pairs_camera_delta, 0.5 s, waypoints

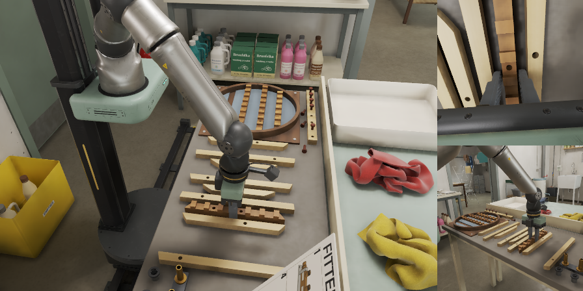R 39 161 890, 2 78 62, -17 61 -77, 25. Base. Camera 703, -2 -78 -62

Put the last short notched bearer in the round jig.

position x=+0 y=-7 z=-6 grip=-25
